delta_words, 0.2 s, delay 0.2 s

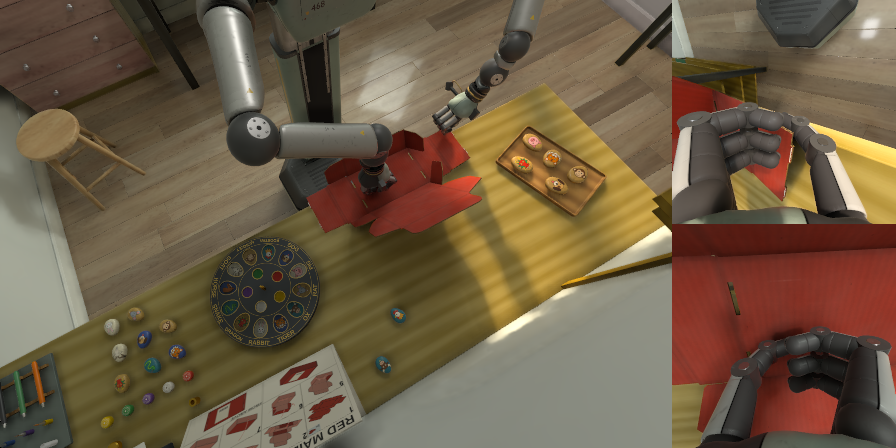R 84 961 460, 7 100 2, 87 -7 48, 0, tips 0 2 141, 23 11 108, 0 12 108, -23 11 108. L 326 964 678, -42 88 -21, 78 47 41, 0, tips 0 0 145, 23 -11 109, 0 -11 108, -23 -11 109. Base. Camera 976, -3 94 34, 100 4 0

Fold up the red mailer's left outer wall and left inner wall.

R left 9 down 18 away 7 tipleft 1 open 25t500467512i500500499m500500500r500500500 L left 21 up 72 near 22 tipnear 2 tipleft 5t500499499i500499501m500500500r500500500 B500500500
